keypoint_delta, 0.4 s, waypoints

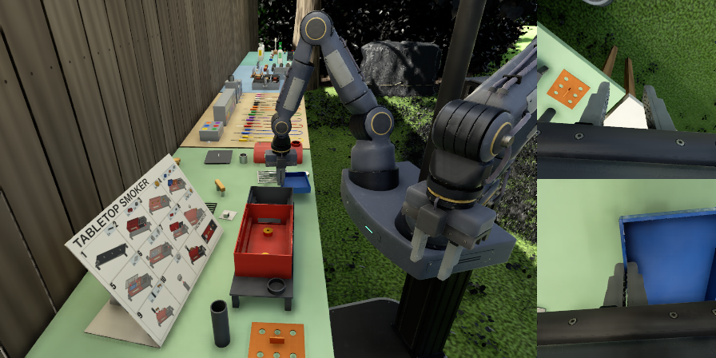R 39 609 1089, 0 100 0, 100 0 6, 2. L 257 379 409, 0 100 0, 55 0 -84, 38. Base. Camera 675, 0 48 88, 100 1 0

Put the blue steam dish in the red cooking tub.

R498444486504501502495501499 L500500500 B500500500
